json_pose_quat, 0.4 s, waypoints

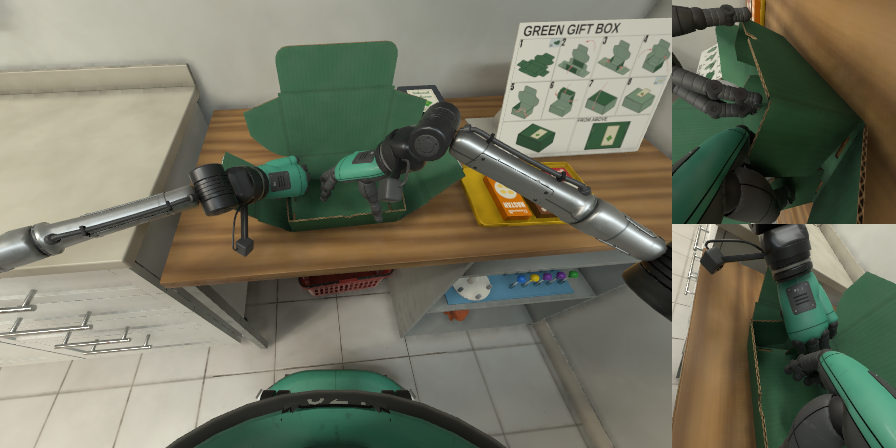R 450 -31 78, 0 0 -100, 47 88 0, 96, tips 15 -12 123, 21 105 124, 4 106 125, -13 107 122, -28 104 102. L 538 99 47, 72 11 -68, -17 99 -2, 0, tips 13 -41 123, 21 -53 125, 3 -53 124, -12 -53 121, -28 -51 110. Base. Head 0 49. Camera 121 0 481, 58 0 -82, 0 -100 0
{"right": {"position": [0.450, -0.031, 0.078], "rotation": [0.000, 0.242, 0.970, -0.001], "gripper": 0.096, "thumb": [0.015, -0.012, 0.123], "index": [0.021, 0.105, 0.124], "middle": [0.004, 0.106, 0.125], "ring": [-0.013, 0.107, 0.122], "little": [-0.028, 0.104, 0.102]}, "left": {"position": [0.538, 0.099, 0.047], "rotation": [0.399, -0.081, 0.913, 0.025], "gripper": 0.000, "thumb": [0.013, -0.041, 0.123], "index": [0.021, -0.053, 0.125], "middle": [0.003, -0.053, 0.124], "ring": [-0.012, -0.053, 0.121], "little": [-0.028, -0.051, 0.110]}, "base": [0.000, 0.000, 0.000], "head": [-0.001, 0.850]}

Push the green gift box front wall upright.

{"right": {"position": [0.473, -0.028, 0.076], "rotation": [-0.001, 0.241, 0.971, -0.001], "index": [0.021, 0.106, 0.125], "little": [-0.028, 0.104, 0.103]}, "left": {"position": [0.539, 0.102, 0.032], "rotation": [0.406, -0.079, 0.910, 0.033], "thumb": [0.020, -0.075, 0.104], "index": [0.020, -0.034, 0.115], "middle": [0.005, -0.044, 0.120], "ring": [-0.012, -0.050, 0.120]}}
